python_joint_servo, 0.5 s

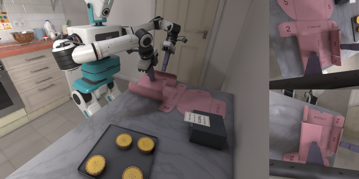R joints 93 30 -82 89 -73 77 -124, 488 -22 918, -3 44 -90, -5 90 44, 0. L joints 113 48 -109 98 -58 67 -134, 480 138 918, 2 -44 -90, 5 -90 44, 0. Torso joints 260. Base. Camera 811 -626 1242, -52 70 -50, 81 59 -1
right.servo_j([1.624, 0.529, -1.438, 1.559, -1.269, 1.349, -2.165])
right.gripper.move(0.000)
left.servo_j([1.967, 0.838, -1.899, 1.717, -1.005, 1.164, -2.332])
left.gripper.move(0.000)
torso.move(0.260)
base.move(0.000, 0.000, 0.000)

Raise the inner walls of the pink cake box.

right.servo_j([1.758, 0.520, -1.466, 1.504, -1.270, 1.561, -2.172])
left.servo_j([2.104, 0.811, -1.938, 1.650, -1.028, 1.387, -2.327])
